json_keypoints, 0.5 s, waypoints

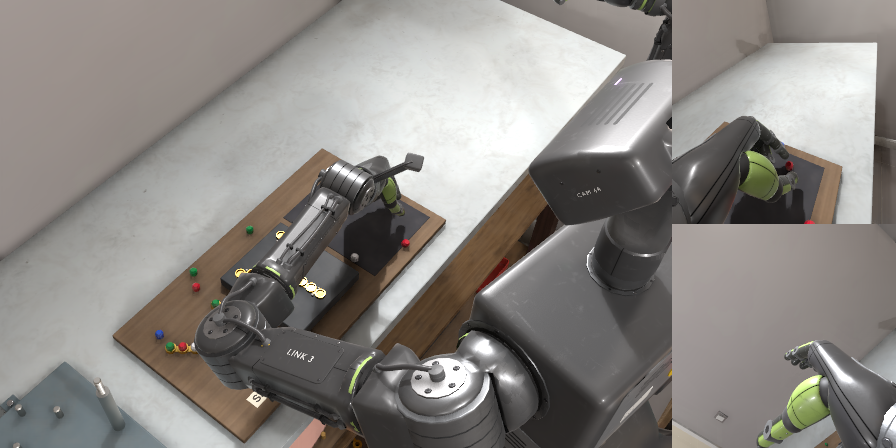R 368 -256 488, 30 95 6, 95 -30 7, 96, tips 15 -12 123, 21 106 124, 4 106 125, -13 107 122, -28 104 102. L 455 -121 48, -25 -37 -89, -83 56 0, 10, tips 15 -29 124, 15 -64 125, 6 -44 75, -10 -40 66, -21 -39 59. Camera -157 536 1093, 48 -41 -78, -65 -76 0
{"right": {"points": [332.6, -370.6, 480.8, 313.2, -238.8, 484.2, 423.4, -273.8, 492.6], "thumb": [14.9, -12.0, 123.1], "index": [21.1, 105.6, 124.2], "middle": [3.9, 106.3, 125.3], "ring": [-12.6, 106.7, 121.6], "little": [-28.2, 104.3, 102.2]}, "left": {"points": [485.1, -76.0, 154.7, 442.1, -112.4, 47.7, 467.1, -129.4, 47.7], "thumb": [14.9, -29.0, 124.2], "index": [15.2, -64.5, 125.5], "middle": [6.2, -43.9, 74.7], "ring": [-9.7, -40.2, 65.9], "little": [-21.4, -38.9, 59.4]}}

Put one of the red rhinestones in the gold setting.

{"right": {"points": [332.8, -370.6, 480.9, 313.4, -238.8, 484.2, 423.6, -273.8, 492.7]}, "left": {"points": [492.5, -81.7, 132.2, 449.4, -118.7, 25.5, 474.1, -135.3, 25.5], "thumb": [14.9, -29.6, 124.2], "index": [14.7, -64.5, 125.5], "middle": [6.1, -43.8, 74.8], "ring": [-9.8, -40.2, 65.4], "little": [-20.9, -39.0, 58.5]}}
